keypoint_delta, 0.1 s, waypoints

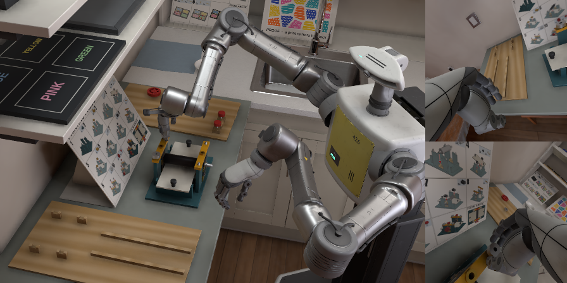R -101 1092 1491, 0 100 1, -17 -1 98, 28, tips 15 28 134, 26 71 135, 6 72 134, -11 46 60. L 119 1052 1134, 0 100 1, 96 0 29, 30, tips 15 -28 134, 25 -74 135, 7 -73 135, -11 -74 131. Base. Camera 1235, 4 60 80, 100 -6 0

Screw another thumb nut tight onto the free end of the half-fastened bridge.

R501499500520500512482501485t500500500i500501500m500501500r500500501 L501500500503500501495500499t500500500i499499500m500501500r500500500 B500500500
